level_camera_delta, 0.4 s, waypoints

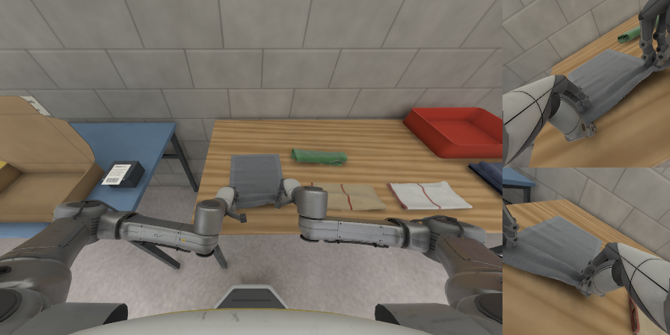R 120 597 356, -14 99 7, -1 -7 100, 0, tips 17 44 135, 26 59 137, 7 58 135, -11 51 132. L -65 612 332, 14 98 12, -2 13 -99, 34, tips 14 -25 134, 25 -76 136, 6 -75 135, -11 -76 131. Base. Head 0 49. Camera 643, 0 75 66, 100 0 0

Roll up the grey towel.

R500500500t505537481i494475488m498490495r500500500 L500511501500500500499t500500500i500501499m501500500r500500500
